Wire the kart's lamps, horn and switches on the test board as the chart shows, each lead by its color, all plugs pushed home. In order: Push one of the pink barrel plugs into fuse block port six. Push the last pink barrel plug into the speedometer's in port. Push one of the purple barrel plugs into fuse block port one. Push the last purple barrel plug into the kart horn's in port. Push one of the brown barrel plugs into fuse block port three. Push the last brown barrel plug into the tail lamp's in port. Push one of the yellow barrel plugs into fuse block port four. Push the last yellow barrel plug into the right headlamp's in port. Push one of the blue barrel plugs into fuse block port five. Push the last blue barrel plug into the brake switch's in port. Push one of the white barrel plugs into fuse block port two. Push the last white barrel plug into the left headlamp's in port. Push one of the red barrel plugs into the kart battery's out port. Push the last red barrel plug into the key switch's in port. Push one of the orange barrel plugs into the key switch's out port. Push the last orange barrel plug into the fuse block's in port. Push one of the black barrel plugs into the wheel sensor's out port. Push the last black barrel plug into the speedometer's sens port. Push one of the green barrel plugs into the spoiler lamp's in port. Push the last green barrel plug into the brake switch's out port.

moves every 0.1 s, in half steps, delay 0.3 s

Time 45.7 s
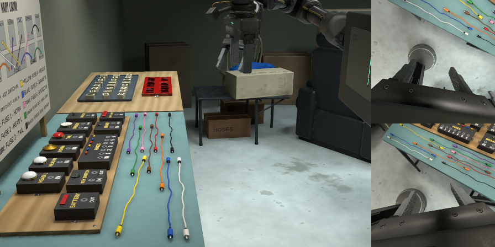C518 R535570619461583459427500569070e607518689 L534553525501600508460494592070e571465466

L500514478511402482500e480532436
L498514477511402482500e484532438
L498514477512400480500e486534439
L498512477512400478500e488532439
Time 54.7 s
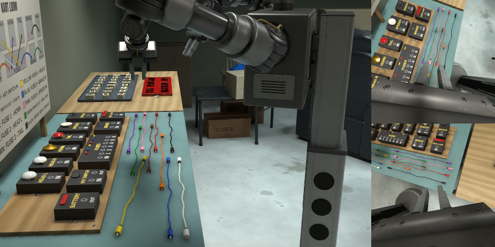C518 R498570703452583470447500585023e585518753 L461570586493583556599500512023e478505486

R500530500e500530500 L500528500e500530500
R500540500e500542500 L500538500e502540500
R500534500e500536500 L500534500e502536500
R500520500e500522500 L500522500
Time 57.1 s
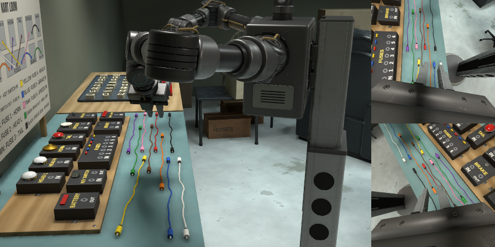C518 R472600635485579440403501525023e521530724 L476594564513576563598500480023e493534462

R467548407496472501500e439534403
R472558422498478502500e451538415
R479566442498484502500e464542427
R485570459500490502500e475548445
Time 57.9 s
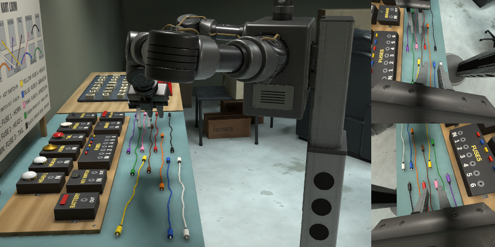C518 R461622605505577436400500493023e500544693 L476594564513576563598500481023e493534462

hold
hold
hold
hold
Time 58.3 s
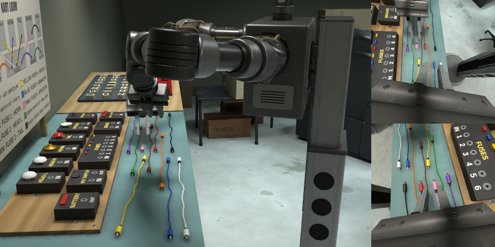C518 R461625604505577436400500492023e500546691 L476594564513576563598500480023e493533462

R500500500
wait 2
R499510492
R499520484498502500500
R498536475
R496544473
R500544478
R500534488
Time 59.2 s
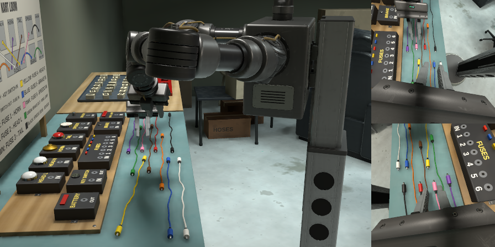C518 R460627602505576436400500493023e499549689 L476594564513576563598500480023e493533462

R501520496
R500508500
hold
R500500500500500502477
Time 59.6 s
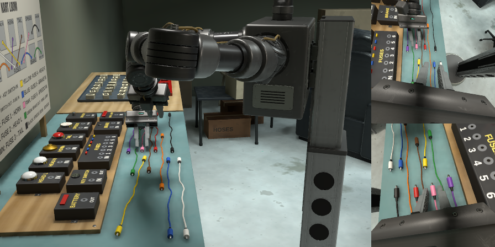C518 R460635598505576436400500493023e498555685 L476594564513576563598500480023e493533462

hold
R500498500500500500500
hold
R500500500
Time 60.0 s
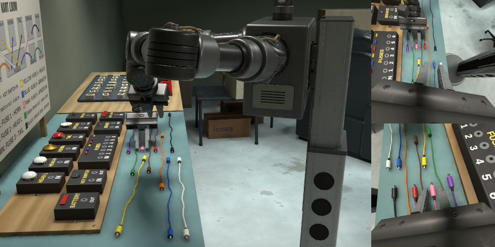C518 R460635598504576436400499493021e498555685 L476594564513576563598500480023e493533462

hold
hold
hold
R504486501500500502500
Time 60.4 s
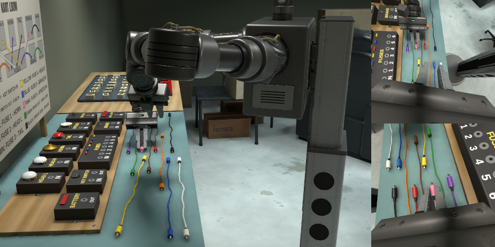C518 R460635598505576436400500493012e498555685 L476594564513576563598500480023e493533462

R510470502499498506500
R518442503498494514500
R528424503499490520500e510440538
R534410506499484532500e515424543
R539414507499480540500
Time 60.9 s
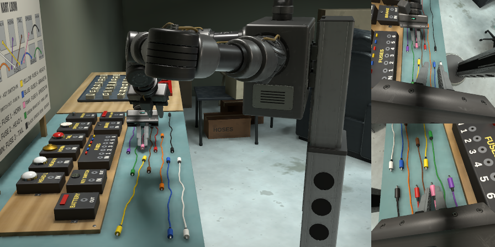C518 R462630598502576435400496491012e499552688 L476594564513576563598500480023e493533462

R541420509502476551500
R543428511503474555500
R542430513508472560500
R542432513512474559500
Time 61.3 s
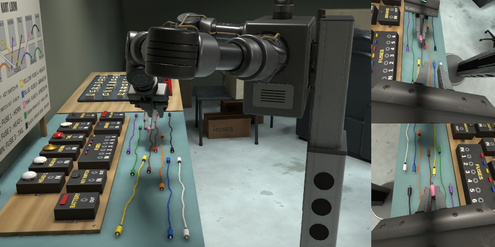C518 R469614600491575435407471480012e502538697 L476594564513576563598500480023e493533462

R542432513517474558500e525420506
R540432513521476556500
R530442513525476555500
R514452511529476556500
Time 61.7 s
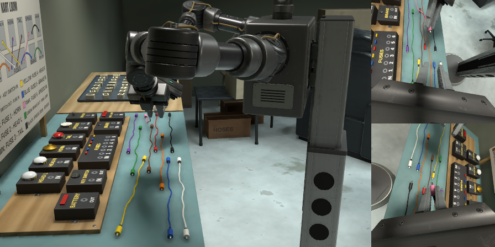C518 R476602602474573437426443464012e506528702 L476594564513576563598500480023e493533462

R484478510534476552500
R456500509536478549500
R430518508541480547500e483492446
R420524507543480546500e479498442
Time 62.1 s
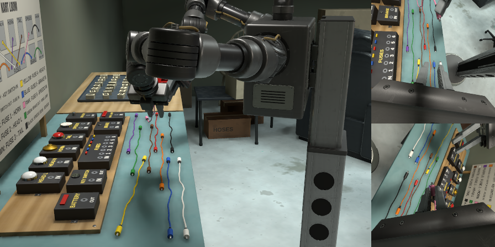C518 R480591604455571445463430440012e510511698 L476594564513576563598500480023e493533462

R416528506545480544500e479500434
R418530506548480540500
R417530508553482535500
R415530508553482533500
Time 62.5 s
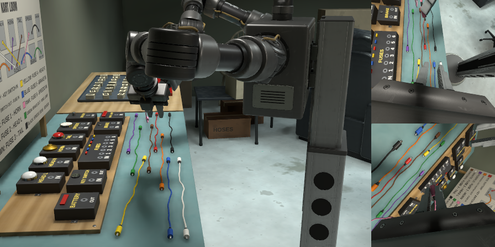C518 R466595606441569458493444418012e507511687 L476594564513576563598500480023e493533462

R412534505552484529500
R413538502549486524500e478534427
R414544496540490517500e471566453
R420552491529494511500e470588473
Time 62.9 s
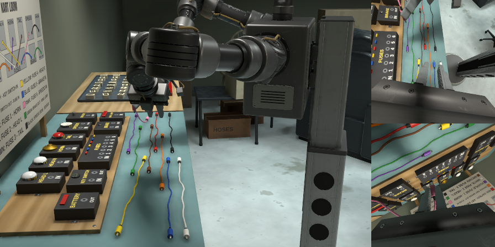C518 R452600607431567472511471405012e504511677 L476594564513576563598500480023e493533462

R437558491515496507500e473598493
R454556494508498503500e480584497
R472544497e488556498
R484532497e493534495
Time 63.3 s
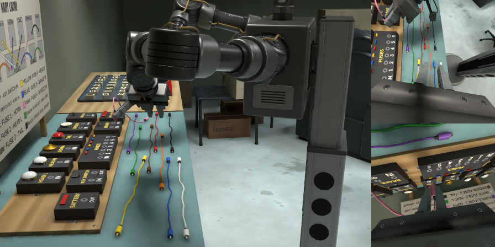C518 R434611606426565484520499402012e497527667 L476594564513576563598500480023e493533462

R494518497
hold
R502502500
hold
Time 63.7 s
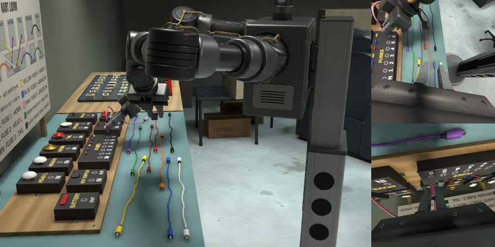C518 R430617605425565485520500402012e496535666 L476594564513576563598500480023e493533462

hold
hold
hold
R500506500502500502500
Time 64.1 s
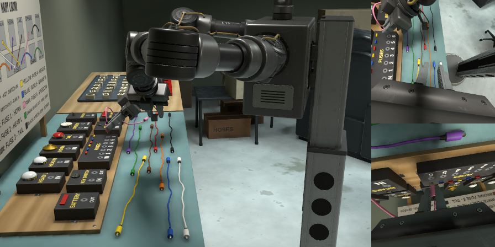C518 R430618605426565484520499402012e496535666 L476594564513576563598500480023e493533462

R500512500501502504500e499522504
R500518498e497534506
R500518500e496534510
R500520500
R502522502
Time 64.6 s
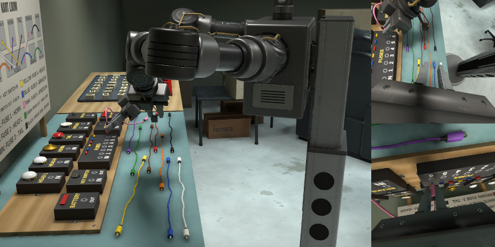C518 R430619605424564485519500402012e495538667 L476594564513576563598500480023e493533462

R500528500
R500530500
R500530500
hold
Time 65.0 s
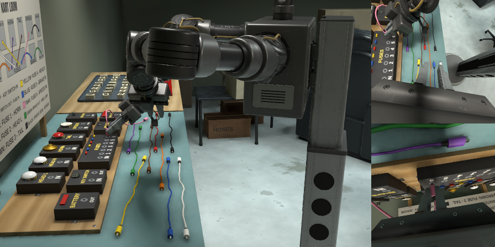C518 R430622605423562485519500402012e495542667 L477594564513576563598500480023e493533462

hold
hold
R500510502
R500500502
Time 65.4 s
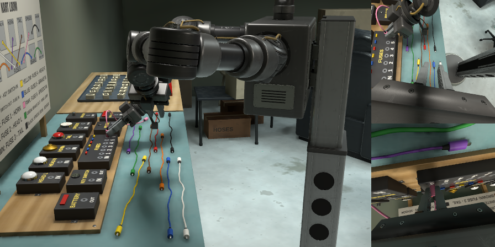C518 R430623605423562485519500402012e495543667 L477594564512576563598500480023e493533462

R500498502
hold
hold
hold
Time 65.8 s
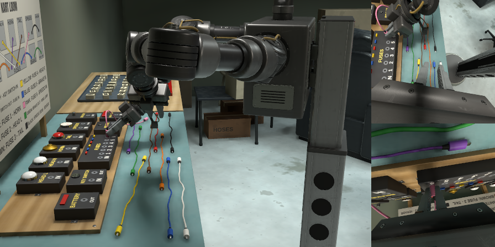C518 R430623605424564485519500402012e495542667 L476594564513576563598500480023e493533462

hold
R502498500500500500510
R502498500500500500507
hold
hold
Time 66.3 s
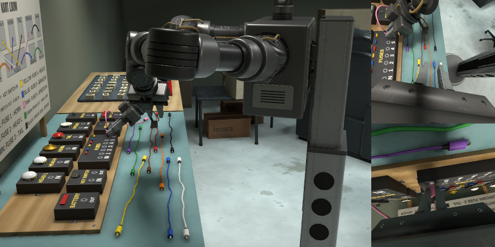C518 R430623605424564485519500402012e495542667 L476594564513576563598500480023e493533462

hold
hold
R502496502
R510490504
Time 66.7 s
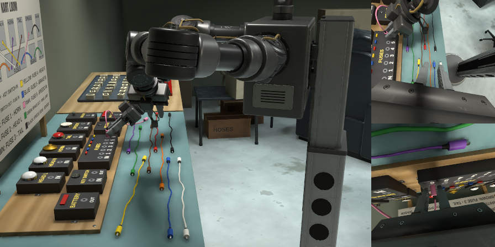C518 R430622605424564485519500402022e495542668 L476594564513576563598500480023e493533462

R523480506
R539466507498500500500
R555454511492502497504
R568444516485506495500
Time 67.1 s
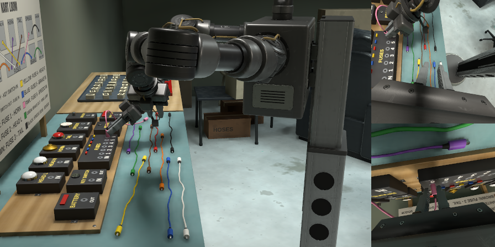C518 R432621606424564485519500402019e495541669 L476594564513576563598500480023e493533462

R571442524475512490500e513458553
R565450533464516486500e518468572
R555464546457520481500 L499500508500502500500
R548478555451522478500 L495502519
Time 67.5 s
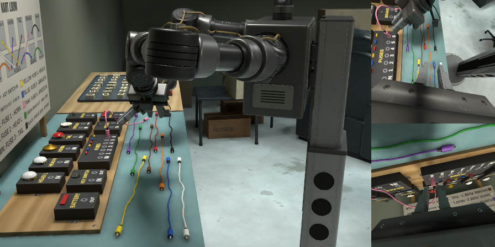C518 R444611608426564482516490402023e497534676 L476594564513576563598500480023e493533462

R543484560448524473500 L488506545498504500500
R540490562446526471500 L482510572498506500500
R540488562447526467500 L478514598500508500500
R540488562449526465500 L471516613500508500500
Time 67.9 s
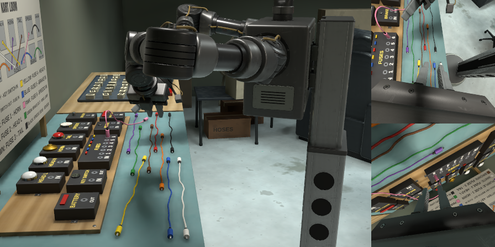C518 R454605618431567472499460408023e503533696 L475594567513576563598500479023e490532465

R540488562453528464500e564510600 L470516619500508502500
R543488560456528462500 L470516619500508502500
R541486560458528460500 L472514619502508500500e433492621
R543486560458528459500 L472516619502508500500
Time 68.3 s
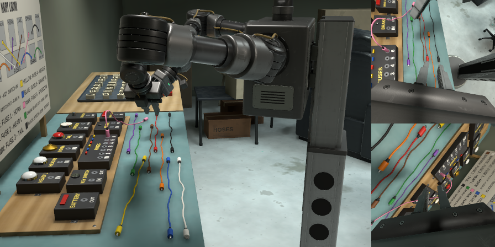C518 R462603629440569460472435429023e514538717 L470598587517577561596499474023e473528485

R542488562461528455500 L470516621502508500500
R542488562463528453500 L470516621500508502500
R540486562468530452500 L470516621500510500500e467510626
R540486562469530452500 L470516619500510500500e477510628
